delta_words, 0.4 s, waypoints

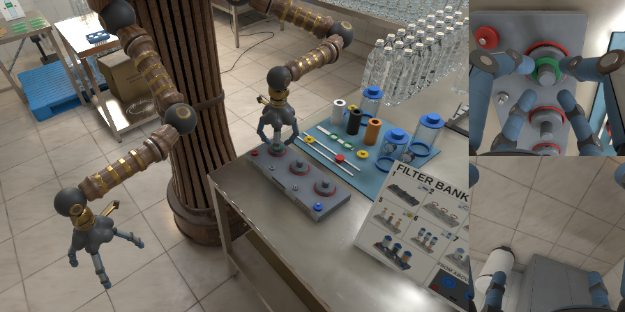R -505 931 532, 0 100 0, 27 0 -96, 195, tips 0 -110 179, 109 0 179, 0 109 179, -109 0 179. L 105 834 939, 0 100 0, 17 0 99, 48, tips 0 34 179, 35 0 178, 0 -33 179, -34 0 178. Base. Camera 924, -6 69 72, 100 8 0

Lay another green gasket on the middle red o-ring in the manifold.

R right 0m500500500 L right 76 up 32 away 7 tipaway 1 tipright 1 open 7t500503500i502500500m500496500r497500500 B500500500
